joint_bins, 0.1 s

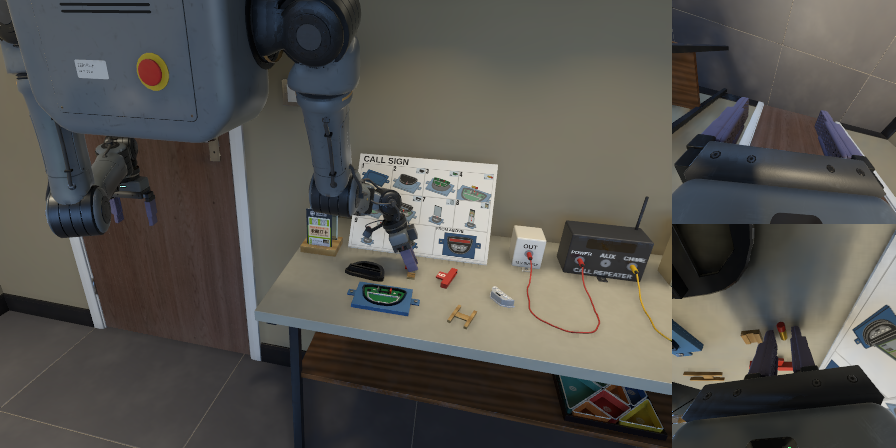R joints 19 -2 2 53 54 -56 33, 490 -389 778, 4 -42 -91, 100 10 0, 22. L joints -9 -5 26 110 0 -99 -20, 340 391 893, 0 0 -100, -9 100 0, 94. Torso joints 569. Base. Camera -613 -436 1416, 88 22 -43, 25 -97 1

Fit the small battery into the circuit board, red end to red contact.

128 128 128 128 128 128 128 1 128 128 128 128 128 128 128 255 128 128 128 128
